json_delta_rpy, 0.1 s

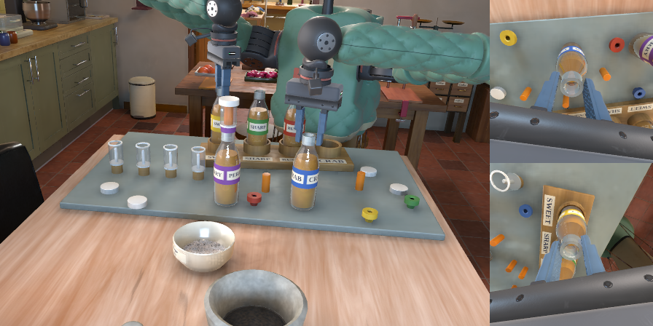R 628 -137 1133, 0 0 -100, -68 -73 0, 29. L 802 150 1106, 0 0 -100, 0 -100 0, 35. Base. Camera 1735 361 1449, -86 -33 -40, -38 93 4

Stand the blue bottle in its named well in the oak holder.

{"right": {"position": {"x": 0.7, "y": 0.0, "z": -2.2}, "grip": 0.17}, "left": {"grip": 0.17}}
